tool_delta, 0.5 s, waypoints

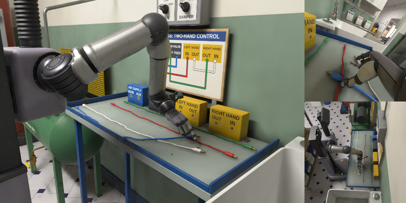R 139 356 800, 50 87 -5, 24 -19 -95, 51, tips 12 -4 105, 13 83 105, 6 36 62, -9 33 55. Base. Camera 386, 0 27 96, 100 -1 0

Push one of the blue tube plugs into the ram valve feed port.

R493528512502501496499t500499500i500500500m500500500r500500500 B500500500
